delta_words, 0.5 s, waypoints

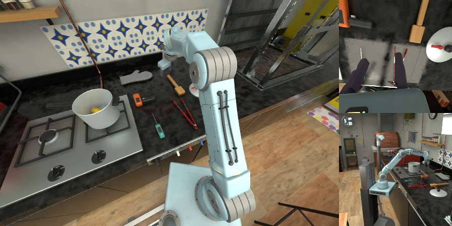R -5 384 644, -12 95 27, 71 -11 70, 55. Base. Head 8 52. Camera 1567, 0 79 61, 100 0 0

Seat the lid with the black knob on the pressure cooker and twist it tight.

R left 2 near 1 tipaway 0 B549421383 E501500
